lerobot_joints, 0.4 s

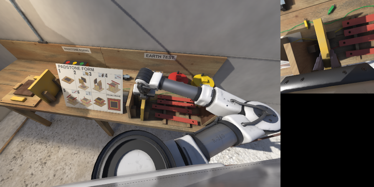R joints 82 92 -89 141 -102 85 74, 595 -74 138, 24 -6 -97, -25 -97 -1, 18. Torso joints 664. Base. Camera 244 -8 647, 60 -7 -80, -11 -99 0
{"j1.pos": 82.1, "j2.pos": 92.1, "j3.pos": -88.8, "j4.pos": 141.0, "j5.pos": -101.5, "j6.pos": 84.8, "j7.pos": 74.4, "grip.pos": 16, "t1.pos": 663.8, "forward.pos": 0.0, "left.pos": 0.0, "turn_left.pos": 0.0}

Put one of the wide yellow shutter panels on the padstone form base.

{"j1.pos": 82.3, "j2.pos": 94.3, "j3.pos": -82.1, "j4.pos": 140.5, "j5.pos": -94.9, "j6.pos": 86.9, "j7.pos": 73.4, "grip.pos": 0, "t1.pos": 663.8, "forward.pos": 0.0, "left.pos": 0.0, "turn_left.pos": 0.0}
